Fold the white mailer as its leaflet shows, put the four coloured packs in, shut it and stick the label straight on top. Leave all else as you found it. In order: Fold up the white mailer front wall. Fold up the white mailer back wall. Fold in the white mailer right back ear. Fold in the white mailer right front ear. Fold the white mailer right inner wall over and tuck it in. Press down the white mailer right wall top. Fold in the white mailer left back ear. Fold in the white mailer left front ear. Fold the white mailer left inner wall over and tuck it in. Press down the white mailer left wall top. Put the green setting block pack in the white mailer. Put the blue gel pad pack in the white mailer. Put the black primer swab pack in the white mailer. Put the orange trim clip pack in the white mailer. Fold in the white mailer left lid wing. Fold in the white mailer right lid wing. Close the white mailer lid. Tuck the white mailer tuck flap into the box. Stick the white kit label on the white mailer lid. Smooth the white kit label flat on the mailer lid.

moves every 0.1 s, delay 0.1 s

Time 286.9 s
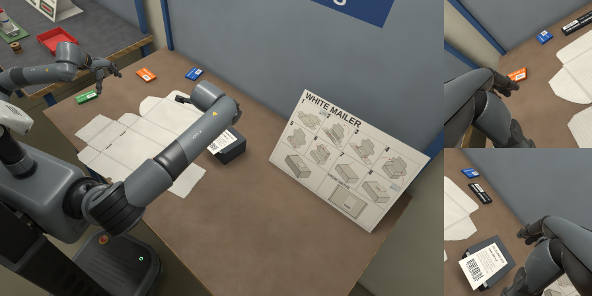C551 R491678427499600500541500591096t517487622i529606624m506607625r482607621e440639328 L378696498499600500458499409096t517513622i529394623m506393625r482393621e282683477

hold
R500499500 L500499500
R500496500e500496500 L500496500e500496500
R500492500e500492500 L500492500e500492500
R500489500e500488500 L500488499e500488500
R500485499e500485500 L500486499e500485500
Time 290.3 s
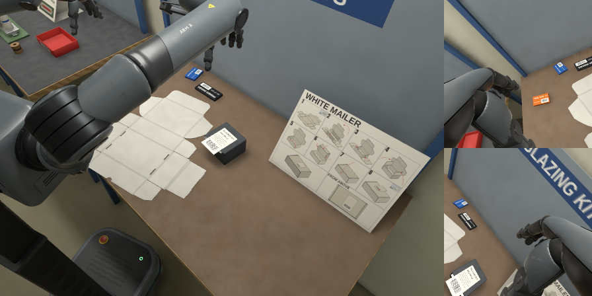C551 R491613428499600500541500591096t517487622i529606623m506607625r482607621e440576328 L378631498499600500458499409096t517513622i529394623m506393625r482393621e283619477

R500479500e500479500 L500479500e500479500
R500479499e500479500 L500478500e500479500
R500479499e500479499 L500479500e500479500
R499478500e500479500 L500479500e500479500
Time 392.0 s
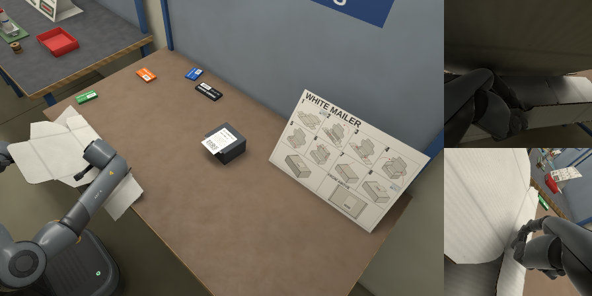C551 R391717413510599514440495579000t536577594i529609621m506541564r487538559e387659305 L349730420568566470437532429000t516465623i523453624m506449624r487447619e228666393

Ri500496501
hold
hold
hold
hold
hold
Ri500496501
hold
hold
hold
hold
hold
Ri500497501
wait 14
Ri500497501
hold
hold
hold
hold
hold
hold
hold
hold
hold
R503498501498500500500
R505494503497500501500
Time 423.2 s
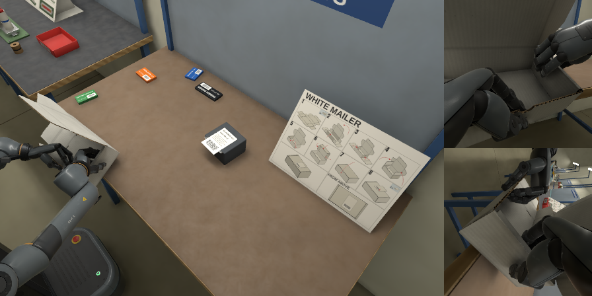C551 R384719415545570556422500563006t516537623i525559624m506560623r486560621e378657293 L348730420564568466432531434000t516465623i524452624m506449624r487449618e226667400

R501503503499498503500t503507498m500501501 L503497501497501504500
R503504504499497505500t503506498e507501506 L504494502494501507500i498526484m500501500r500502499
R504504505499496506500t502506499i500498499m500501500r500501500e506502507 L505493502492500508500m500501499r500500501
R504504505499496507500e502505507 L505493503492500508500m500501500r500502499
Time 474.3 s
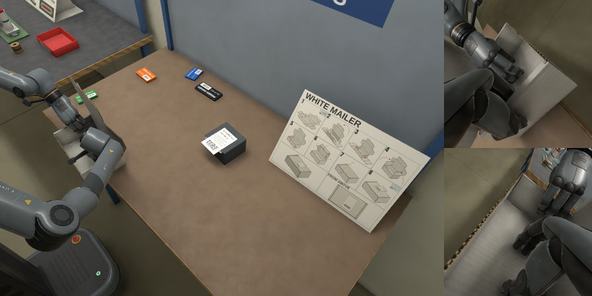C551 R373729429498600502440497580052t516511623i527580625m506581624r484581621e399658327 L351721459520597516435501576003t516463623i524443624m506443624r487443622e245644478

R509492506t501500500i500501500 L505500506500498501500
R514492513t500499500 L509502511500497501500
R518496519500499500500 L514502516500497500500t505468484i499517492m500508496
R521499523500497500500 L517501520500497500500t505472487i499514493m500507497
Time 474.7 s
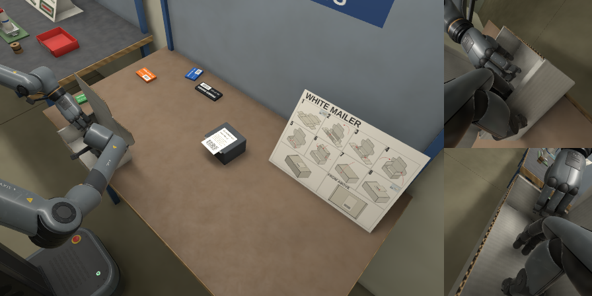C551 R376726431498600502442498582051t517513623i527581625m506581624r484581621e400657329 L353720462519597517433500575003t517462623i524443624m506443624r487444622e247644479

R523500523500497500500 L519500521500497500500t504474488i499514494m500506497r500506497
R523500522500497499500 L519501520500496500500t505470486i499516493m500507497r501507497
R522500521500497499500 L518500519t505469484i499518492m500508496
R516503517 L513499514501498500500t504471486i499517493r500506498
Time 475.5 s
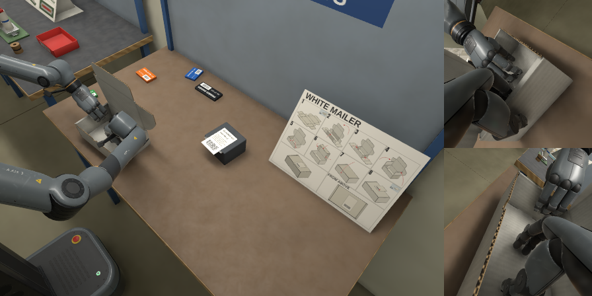C551 R390729446498600502437497578053t518512623i527581625m506581624r484581621e399659345 L365721475518597518429500570003t517462623i525442624m506443624r487444621e257646481

Lt505467483i498519491r501507497
Lt505465481i498520490m500509495
Rt499503500
Rt498503501 Li498519491
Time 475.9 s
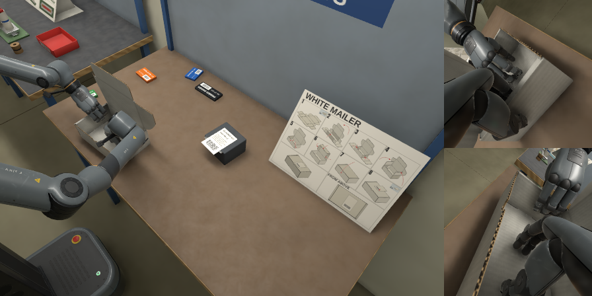C551 R390729446499600502437498578053t518511623i527580624m506580624r484581621e399658346 L364722475518597518428500570003t517462623i524442624m506443624r487445621e257647481

L501498499502500495500t504472487i499515494m500507497r500506498
Rt498504501i500502501m500501501 L500500499504501488500t502479492i499511496m500505498r500505498
L499502499505501484500t502484494i499508497m500503498r500504498
L499502499505500482500t501487496i500506498r500503498
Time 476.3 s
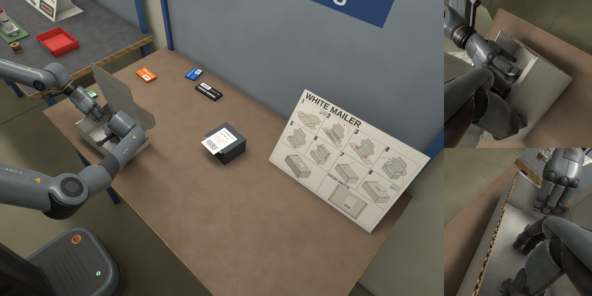C551 R390729446499600501437498578053t518511624i527580625m506581625r484581621e399658346 L364722475528593521429505570004t517463623i524442624m506443624r487444622e254647480

Rt498504500 L500503499505500482500t501489496i500505498m500502499
Ri500502500 L500504499505501483500t500490497i500504499m500501500
L500507499504501487500t500491497i500503499
R501513498t497504500m500500499 L500512500503500492500i500502499r500503499
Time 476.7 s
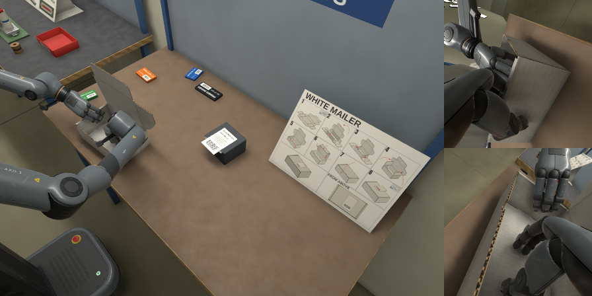C551 R390729446500600501438499578053t517512624i527581625m506581625r484581621e399658346 L364722475550582528432517571006t517465623i524443624m506442624r487443622e246649476

L501515500501500496500t501492497m500501499
L501518500500500499500t501492498i500501500
Rt498504499i500501499 L501519501t503492498
L501518501t504492498
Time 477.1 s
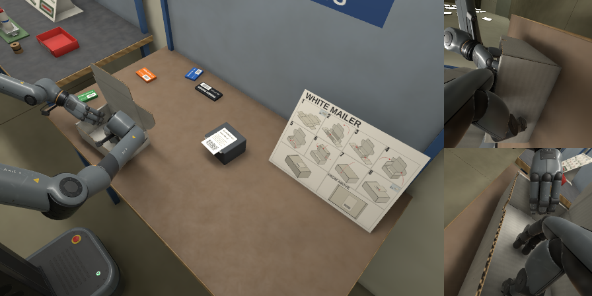C551 R389729446500600501438499578053t517512624i527581625m506581624r484581621e399658347 L364726474555578530433520572007t514465623i524442624m506442624r487443622e246650475

Rm500500501 L501516501t503491498r500503499
Rt499505500
hold
Ri500499500
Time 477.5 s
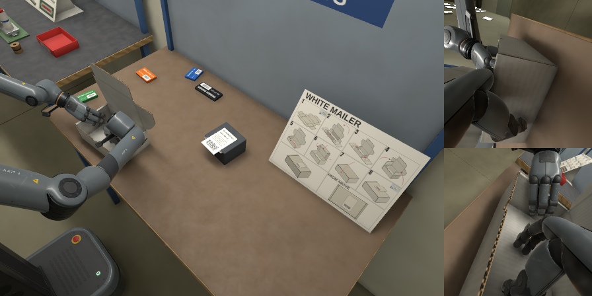C551 R389729446500600502438499578053t516512623i527582624m506581624r484581621e399658346 L364727474555578529433520571007t514466623i524443624m506442623r487443622e247649476

Lt504491498
Ri500499501
Rt500506501 Lt503492498m500500501r500502499
L501508501t501496499m500500501r500501500
L501501500500500500500t500501500i500499500m500500499r500499500
L501499500m500499499
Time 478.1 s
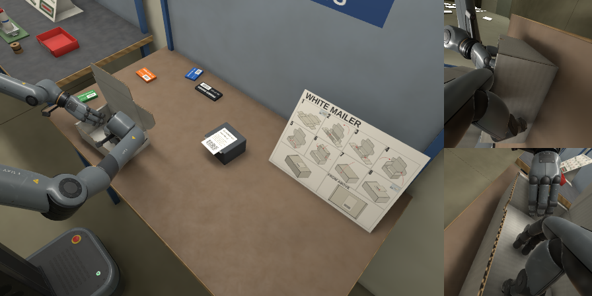C551 R389729446500600502437498578053t516512624i527581625m506581625r484581621e399658346 L364727474554579529433520571007t514466623i524443624m506442624r487443622e247649476

Rt500506500 Lt500501500i500498500m500498500r500498500
L501501501t500501499i500497500m500497500r500497500
Lt500503499i500496500m500496500r500496500
Ri500499499 Lt502509500i501490501m500490501r499488499
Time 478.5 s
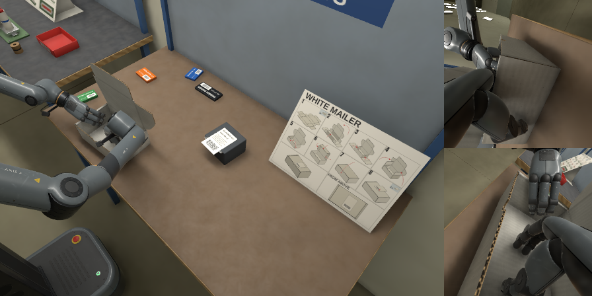C551 R390729446500600501437499578053t517512624i527581625m506581625r484581621e399658346 L364726474555578529433521571012t514469623i525441624m506440624r486441622e246650475

Lt502509501i501490501m500490501r499488499
Lt502506501
Li500496500m500497500r500497500
hold
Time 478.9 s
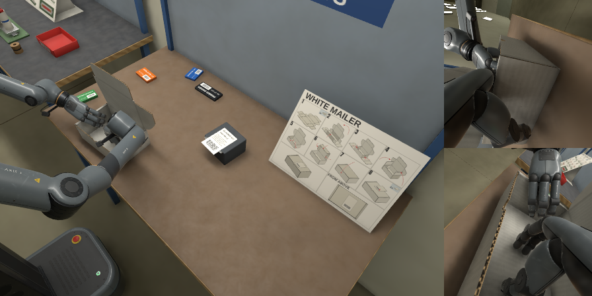C551 R390729446500600501437499578052t517512624i527580624m506581625r484581621e399658346 L364726474555578529433521571030t516477624i526431625m506431624r485429621e246650475

Lm500499500
Rm500500499
Rt499506500
hold
Rm500500501
hold
Lt501500500m500499500
Rt498506499 L502491500497499505500t501503500i500497500m500496500r500497500
L501477500495498511500t501500500i500499500m500499500r500499500
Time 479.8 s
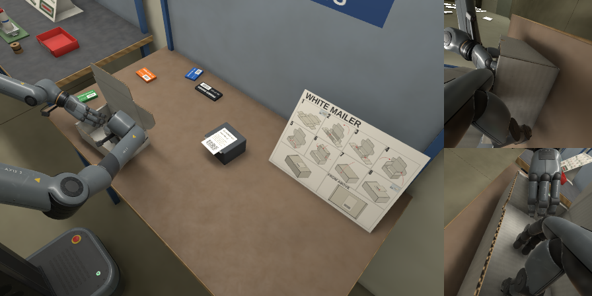C551 R390729446500600501437499578052t517512624i527580624m506581625r484581621e400658347 L364726474555578529433520571034t516478624i526428625m506428624r485428621e245650475

L500470500494496515500t500505500i500495500m500495500r500495500
Rt498506500 L500472500493495516500t500501500i500499500m500500501r500499500
L500474499492495517500t500506500i500495500m500495500r500495500
L499477500492495517500t500501500i500500499m500501500r500500501
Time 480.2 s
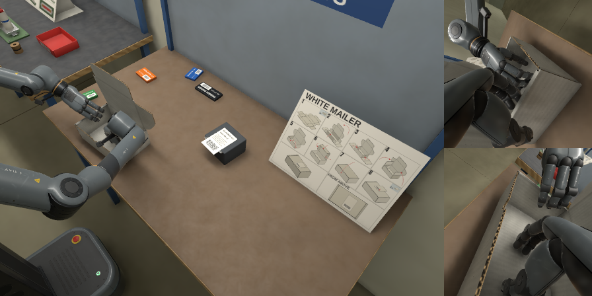C551 R390729446500600502438499578052t517512623i527580624m506581624r484581621e399658346 L363715473537589525426513566041t517482624i526424625m506424625r485424621e244649475

L496482502491496516500t500504500i500496500m500496500r500496500
L491486504488496515500m500497500
Rt497507500 L487490506487497515500
L485494508487497514500
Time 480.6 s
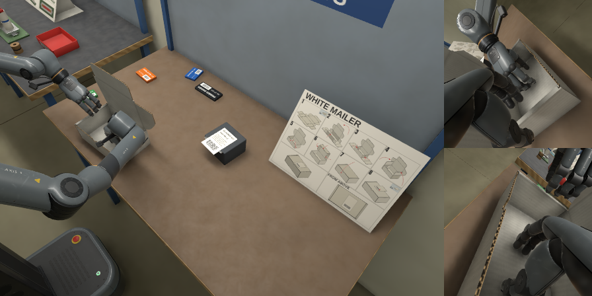C551 R390729446500600501438499578052t517512623i527580624m506581625r484581621e399658346 L359707472514598513420503560048t517485624i526421625m506421625r485421621e248643480

L489497507490498510500
hold
L501501502
hold
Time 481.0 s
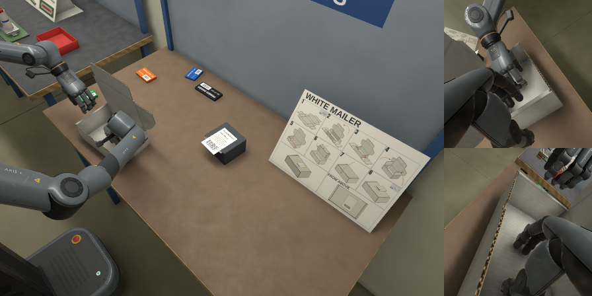C551 R390729446500600501438499578052t517512623i527580624m506581625r484581621e399658346 L353704474500600500419500558050t517486624i527420625m506420625r484420621e249639483

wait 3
L503502503
hold
L502502502
Rt497507500
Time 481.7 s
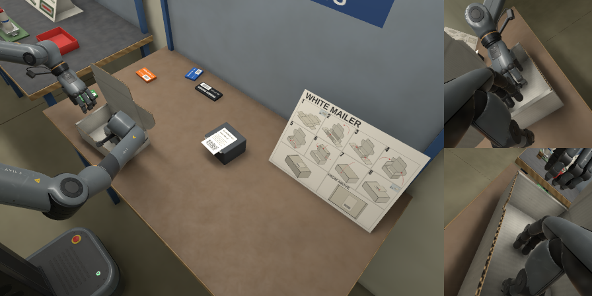C551 R390729446500600501438499578052t517512623i527580624m506581625r484581621e399658346 L354704474500600500419500558050t517486624i527420625m506420625r484420621e250639483

hold
L502504502
L502512502
L502518501
L502517501
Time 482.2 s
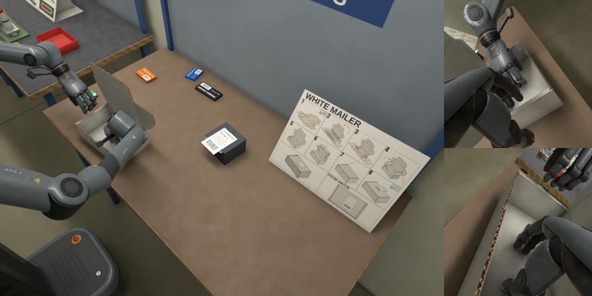C551 R390729446500600501438499578052t517512624i527580624m506581625r484581621e399658346 L354706474500600500419500558050t517486624i527420625m506420625r484420621e250640482

L502515501
L502515501
Rt497507501 L501517502
Lm500496503
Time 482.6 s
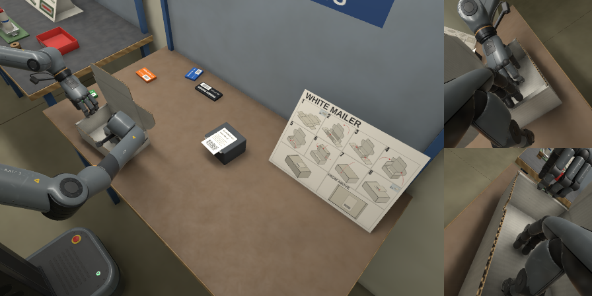C551 R390729446500600501438499578051t516513624i527580624m506581625r484581621e399658346 L355711473502600500419502558048t517486624i527420625m506423622r484420621e251643481

hold
Rt499505500 L498514504
Lm500493505
Lm500492506
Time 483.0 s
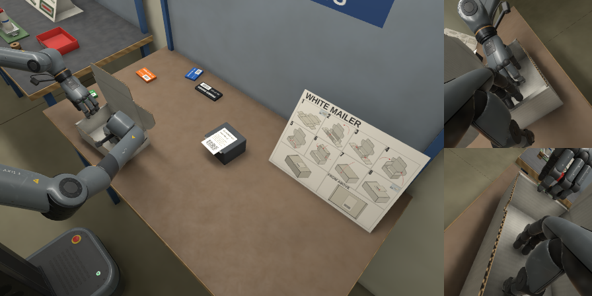C551 R389729445500600501438499578051t515514625i527580624m506581625r484581621e399658346 L355711473503600500419503558047t517486624i527420625m506425621r484420621e251643481

Rt500505499 Lm500491506
Rt500504499 L498512504m500489506
L498503505m500488506
L498494505m500488506
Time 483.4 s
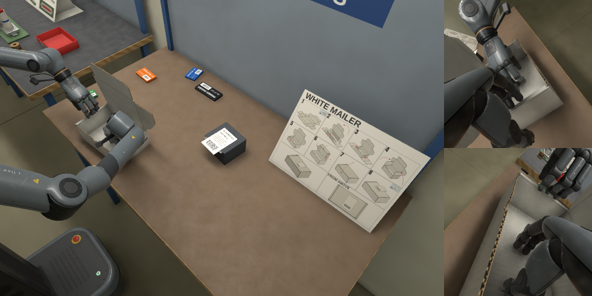C551 R389729446500600501437499578051t516513624i527580624m506581625r484581621e399658347 L355710473503600500419503558048t517486624i527420625m506423623r484420621e251643481

Rt500505500 L500487503m500489504
Rt500505500m500501500 L502483502m500497500
L501488502m500506497
Lm500507497
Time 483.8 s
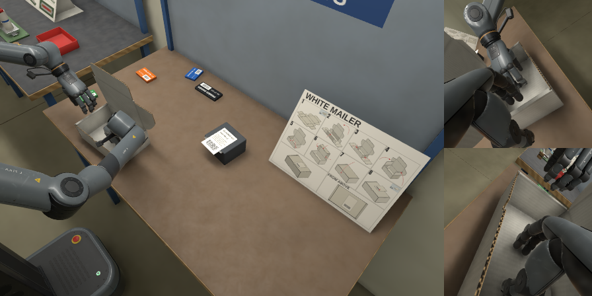C551 R390729446500600501437499578052t517512623i527580624m506581624r484581621e400658346 L354705474500600500419500558053t517486624i527420625m506413628r484420621e250640482

Rt499505500 Lm500505498
hold
R502507499501499501500 L500498501499498500500
R503492501501497501500i500501501 L492486497499491500500
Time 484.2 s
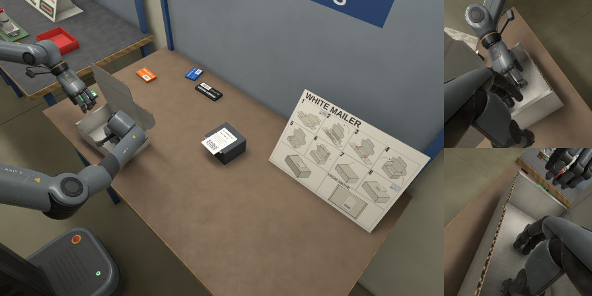C551 R390729446500600501437499578052t517513623i527580624m506581624r484581621e399658346 L353704474500600500419500558050t517486624i527420625m506419625r484420621e250639483

R504475503501496502500 L486476493500486500500
R503460505501496501500t500499500 L485477491500488500500
R503457503501496500500t500496500 L489484492500492500500
R502459500500496500500 L494493496500496500500
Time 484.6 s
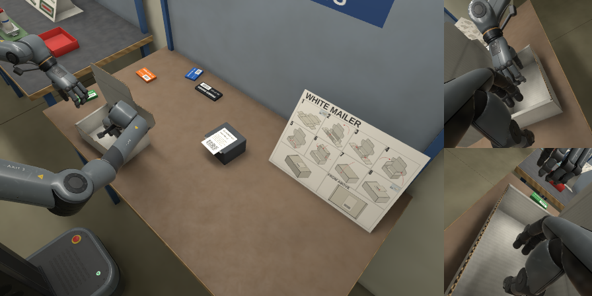C551 R391718447499600501433498574049t516516623i527581625m506581624r484581621e403655346 L348695471500600500410500544050t517486624i527420625m506419625r484420621e241634482

R501462495 L499499499
R497464483499502500500t501499500
R495466470499506499500
R497468463499506499500
